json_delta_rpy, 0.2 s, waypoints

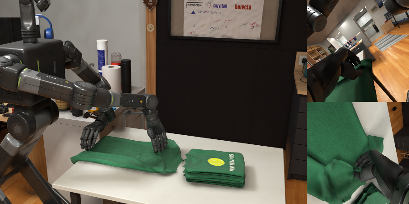R 552 76 832, 36 -52 -77, -10 80 -59, 16, tips 15 31 124, 21 62 125, 4 63 125, -12 63 122, -28 65 109. L 241 -5 831, 0 -59 -81, 1 81 -59, 18, tips 15 -30 124, 21 -63 125, 4 -64 125, -13 -64 121, -28 -66 109. Base. Camera 985 -1254 1531, -30 90 -32, 95 32 0

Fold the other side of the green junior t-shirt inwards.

{"right": {"position": {"x": -9.2, "y": 20.0, "z": 1.5}, "rotation": {"roll": 2.1, "pitch": 1.1, "yaw": -0.5}, "grip": 0.22, "thumb": {"thumb_x": -0.1, "thumb_y": -2.6, "thumb_z": 0.0}, "index": {"index_x": 0.0, "index_y": 2.6, "index_z": 0.0}, "middle": {"middle_x": 0.0, "middle_y": 1.7, "middle_z": 0.0}, "ring": {"ring_x": 0.0, "ring_y": 1.6, "ring_z": 0.0}, "little": {"little_x": 0.0, "little_y": 2.0, "little_z": 0.0}}, "left": {"position": {"x": -0.8, "y": 26.4, "z": 1.5}, "rotation": {"roll": 0.0, "pitch": 0.0, "yaw": -0.1}, "grip": 0.22, "thumb": {"thumb_x": 0.0, "thumb_y": 1.6, "thumb_z": 0.0}, "index": {"index_x": 0.0, "index_y": -0.2, "index_z": 0.0}, "ring": {"ring_x": 0.0, "ring_y": -1.9, "ring_z": 0.0}, "little": {"little_x": 0.0, "little_y": -2.0, "little_z": 0.0}}, "base": {"forward": 0.1, "left": 0.1, "turn_left": 0.0}}
